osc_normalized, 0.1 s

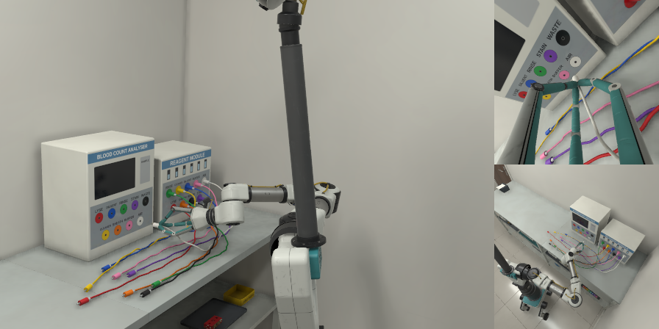R 566 -461 989, 92 -24 -33, -35 -7 -93, 1, tips 0 -4 198, 9 5 200, -7 2 199. Base. Camera -2 1280 1660, 15 -96 -23, -98 -17 6

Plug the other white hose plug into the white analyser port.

[0.051, -0.034, -0.014, 0.000, 0.000, 0.000, 1.00, 0.000, 0.000, 0.000, 0.000, 0.000, 0.000, 0.000, 0.000, 0.000, 0.000, 0.000, 0.000]
